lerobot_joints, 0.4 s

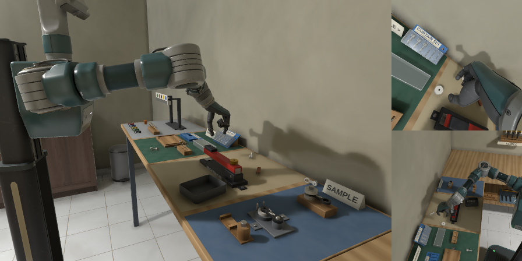R joints 99 10 -104 89 -118 65 -103, 590 132 109, 1 -1 -100, 98 21 1, 26, tips 15 18 125, 15 75 125, 7 43 74, -10 40 66, -21 39 60. Torso joints 641. Camera 310 -812 358, 18 95 -24, 98 -19 -1
{"j1.pos": 99.2, "j2.pos": 9.8, "j3.pos": -104.3, "j4.pos": 88.7, "j5.pos": -117.9, "j6.pos": 65.2, "j7.pos": -103.5, "grip.pos": 27, "thumb_x.pos": 15.1, "thumb_y.pos": 18.1, "thumb_z.pos": 124.6, "index_x.pos": 15.0, "index_y.pos": 75.5, "index_z.pos": 125.1, "middle_x.pos": 6.5, "middle_y.pos": 43.5, "middle_z.pos": 74.2, "ring_x.pos": -9.7, "ring_y.pos": 40.0, "ring_z.pos": 66.0, "little_x.pos": -21.4, "little_y.pos": 38.8, "little_z.pos": 59.8, "t1.pos": 640.7}

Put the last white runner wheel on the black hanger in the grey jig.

{"j1.pos": 92.9, "j2.pos": 6.8, "j3.pos": -108.0, "j4.pos": 85.3, "j5.pos": -124.9, "j6.pos": 61.5, "j7.pos": -99.2, "grip.pos": 27, "thumb_x.pos": 15.4, "thumb_y.pos": 18.3, "thumb_z.pos": 124.5, "index_x.pos": 15.0, "index_y.pos": 75.5, "index_z.pos": 125.1, "middle_x.pos": 6.5, "middle_y.pos": 42.9, "middle_z.pos": 73.6, "ring_x.pos": -9.7, "ring_y.pos": 40.1, "ring_z.pos": 66.0, "little_x.pos": -21.2, "little_y.pos": 38.7, "little_z.pos": 59.9, "t1.pos": 640.8}
